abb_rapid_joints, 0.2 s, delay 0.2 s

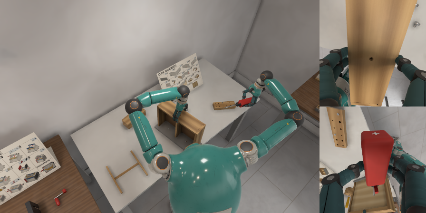R joints 91 94 -64 85 -62 96 4, 459 -423 273, -5 27 -96, -98 -20 -1, 35, tips 0 -22 142, 12 30 147, -12 29 147. L joints 125 52 -84 106 -66 86 35, 410 49 280, 0 1 -100, 70 -71 -1, 88, tips 0 52 145, 12 -52 147, -12 -53 147. Torso joints 451. Base. Camera -337 269 1403, 60 -7 -80, -13 -99 -2
T_ROB_R: MoveAbsJ [90.8,94.5,-64.1,84.7,-62.0,96.3,4.1], vmax, fine, tool0;
T_ROB_R: g_MoveTo 34.6;
T_ROB_R: Set_thumb [0.0,-22.1,142.4];
T_ROB_R: Set_index [11.5,29.7,147.5];
T_ROB_R: Set_middle [-11.5,29.5,147.4];
T_ROB_L: MoveAbsJ [125.4,51.6,-83.5,106.1,-65.8,86.2,34.5], vmax, fine, tool0;
T_ROB_L: g_MoveTo 87.6;
T_ROB_L: Set_thumb [0.0,52.2,145.3];
T_ROB_L: Set_index [11.5,-51.7,147.0];
T_ROB_L: Set_middle [-11.5,-53.2,146.6];
Set_torso [450.8];
Set_base [0.0,0.0,0.0];

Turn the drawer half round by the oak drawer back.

T_ROB_R: MoveAbsJ [90.8,94.5,-64.1,84.7,-61.9,96.5,4.1], vmax, fine, tool0;
T_ROB_R: g_MoveTo 19.7;
T_ROB_R: Set_thumb [0.0,18.1,116.0];
T_ROB_R: Set_index [11.5,-8.7,132.2];
T_ROB_R: Set_middle [-11.5,-9.0,132.1];
T_ROB_L: MoveAbsJ [127.5,52.4,-86.3,106.9,-64.1,84.3,60.4], vmax, fine, tool0;
T_ROB_L: g_MoveTo 72.2;
T_ROB_L: Set_thumb [0.0,1.6,131.9];
T_ROB_L: Set_index [11.5,-10.6,140.2];
T_ROB_L: Set_middle [-11.5,-9.4,139.8];
Set_base [0.1,0.1,0.0];
